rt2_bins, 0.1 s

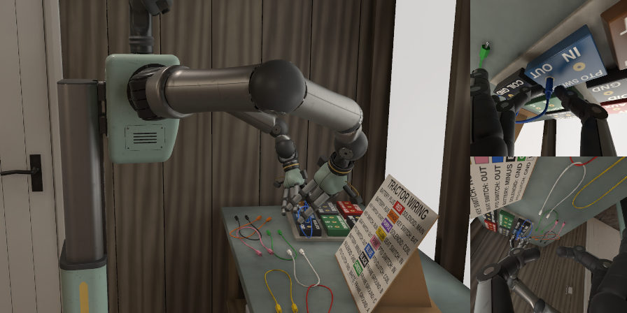R 504 -188 233, 0 64 -77, -91 -33 -27, 22, tips 0 -21 129, 23 103 129, 0 19 131, -23 102 129. L 642 281 69, 20 -39 -90, 84 55 -5, 16, tips 0 18 144, 23 -92 138, 0 -16 146, -23 -86 142. Base. Camera -35 -1415 606, 23 95 -19, 97 -24 1

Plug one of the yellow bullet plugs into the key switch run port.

0 128 128 128 128 128 128 210 128 128 128 128 128 128 128 128 128 128 128 128 128 129 129 128 128 128 215 128 128 128 128 128 128 128 127 128 128 128 128 128 128 128
